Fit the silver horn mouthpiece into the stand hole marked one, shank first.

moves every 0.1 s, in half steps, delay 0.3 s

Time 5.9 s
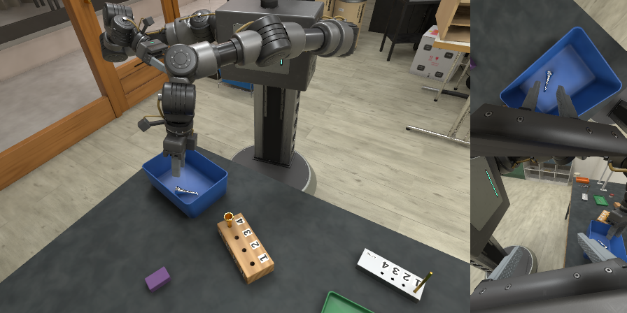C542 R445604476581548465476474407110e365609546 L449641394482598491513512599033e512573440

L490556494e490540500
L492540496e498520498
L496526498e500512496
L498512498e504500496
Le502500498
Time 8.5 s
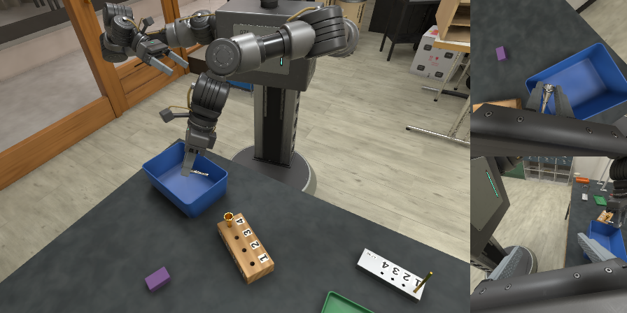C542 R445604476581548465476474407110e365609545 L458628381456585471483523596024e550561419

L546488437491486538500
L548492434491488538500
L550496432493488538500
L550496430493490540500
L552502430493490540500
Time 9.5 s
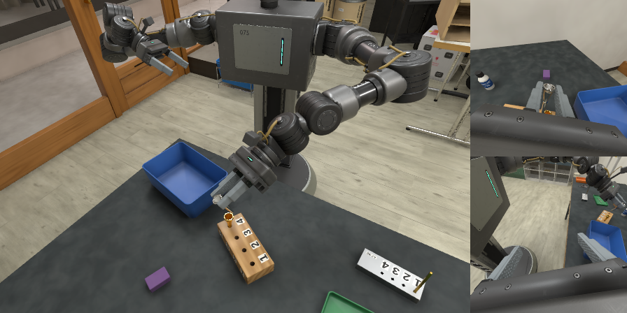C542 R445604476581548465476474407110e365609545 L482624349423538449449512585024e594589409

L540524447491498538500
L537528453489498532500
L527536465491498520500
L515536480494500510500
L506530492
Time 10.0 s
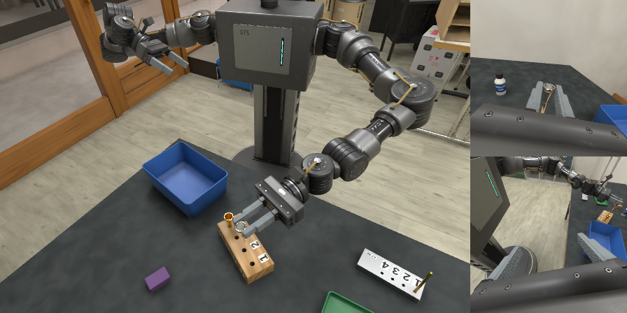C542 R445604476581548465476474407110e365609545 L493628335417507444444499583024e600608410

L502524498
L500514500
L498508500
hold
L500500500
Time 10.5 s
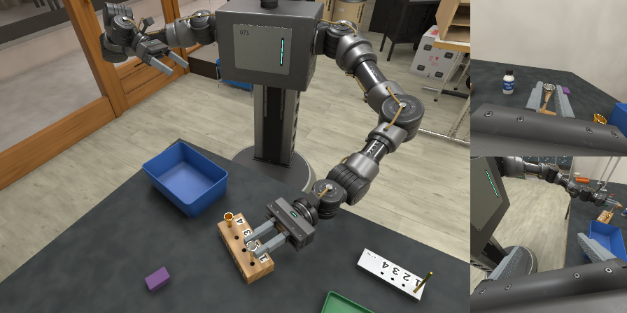C542 R445604476581548465476474407110e365609545 L497636331417500444444498583024e598615411

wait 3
L500500502
L502500502
L502502502
L502506500
L500510500
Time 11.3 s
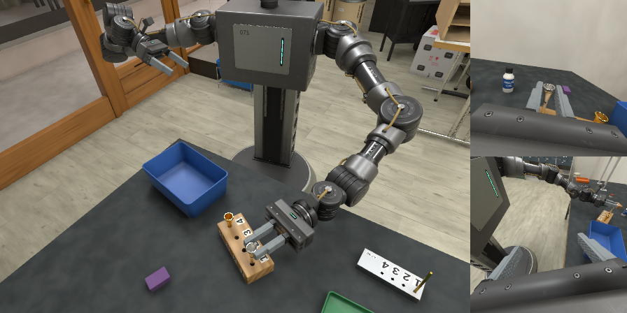C542 R445604476581548465476474407110e365609545 L497636331417500444444498583024e598616411

L500510500
L500510500
L500510500
L500512500
L500512502
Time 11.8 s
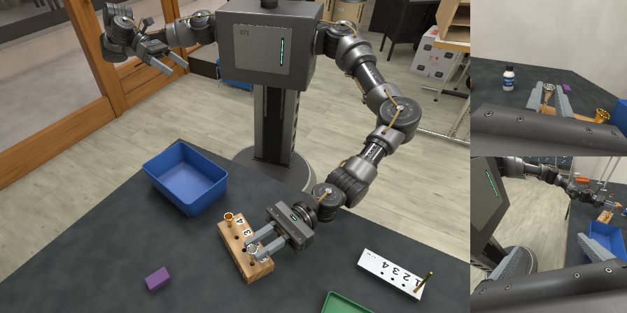C542 R445604476581548466476474407110e365609545 L497638331417500444444498583024e597617411

L500510502
L500510500
L500510500
L500510500
L500510500
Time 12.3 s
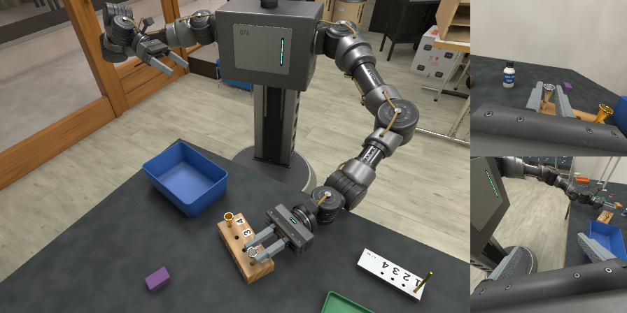C542 R445604476581548466476474407110e365609545 L497641331417500444444498583024e596619411

L500510500
L500510500
L500510500
L500508500
L500500500
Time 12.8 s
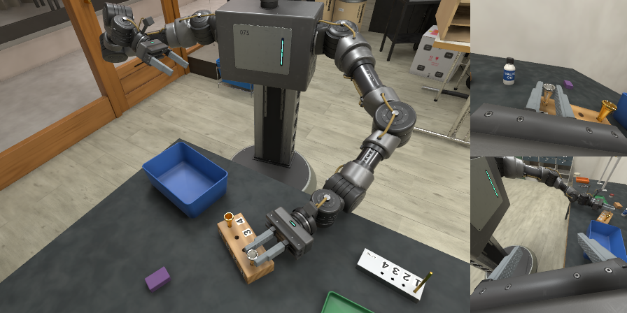C542 R445604476581548466476474407110e365609545 L497644331417500444444498583024e595621412

hold
hold
hold
hold
hold
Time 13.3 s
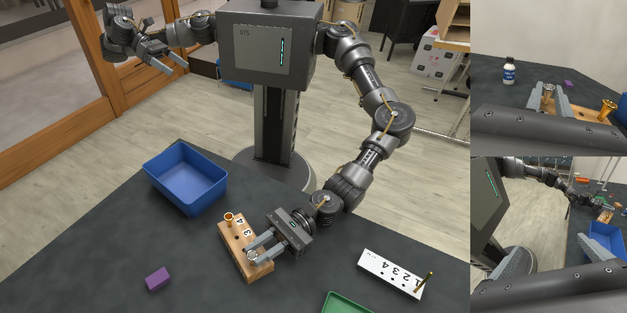C542 R445604476581548465476474407110e365610545 L497644331417500444444498583024e595621412

L500500500500500500516
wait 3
L502498502
L510496506
L520492513
L535482525
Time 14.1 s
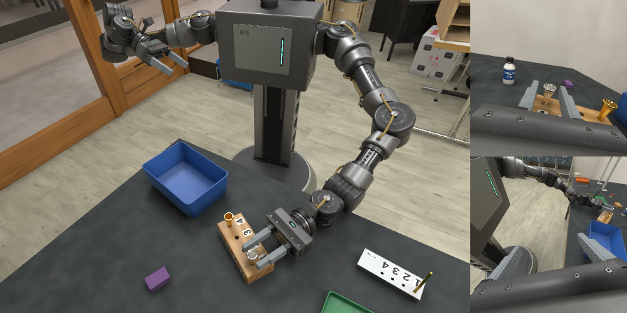C542 R445604476581548466476474407110e365609545 L497644331417500444444498583040e596621412

L547470533
L551458534
L549452532
L535456525
L522466515
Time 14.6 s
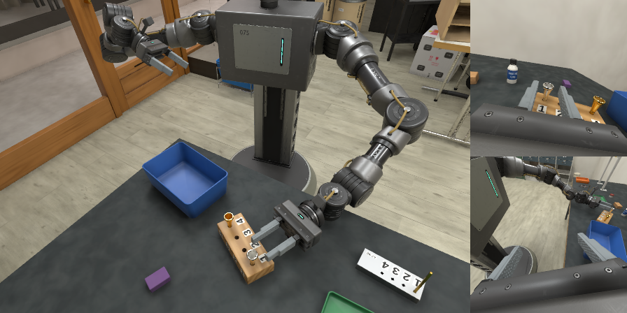C542 R445604476581548466476474407110e365610545 L504640336417500443444498582040e609616414

L510482508
hold
hold
hold
hold
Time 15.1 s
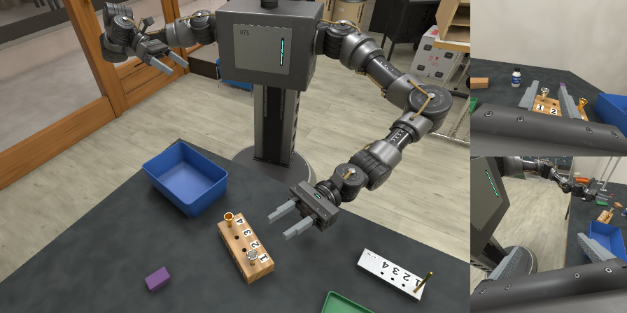C542 R445604476581548466476474407110e365609545 L511632341417500444444498583040e616612416

hold
hold
hold
hold
hold
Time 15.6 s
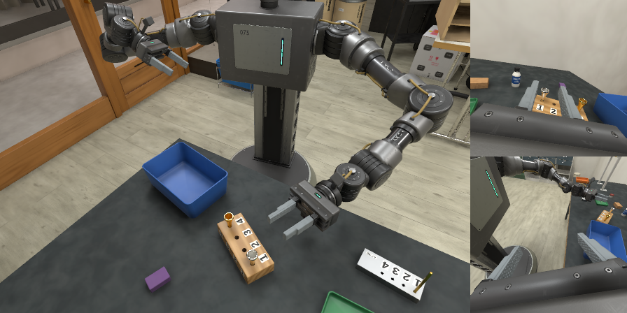C542 R445604476581548465476474407110e365609545 L511632341417500444444498583040e616612416

hold
hold
hold
hold
hold
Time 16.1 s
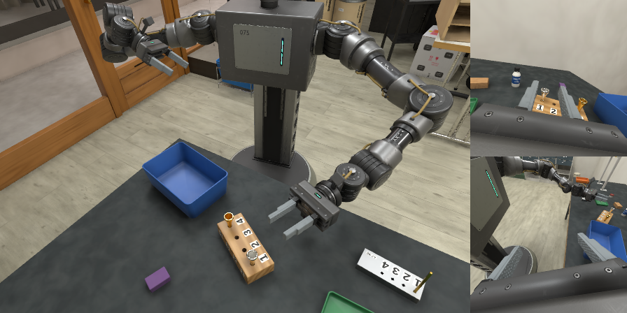C542 R445604476581548465476474407110e365609545 L511632341417500444444498583040e616612416

done
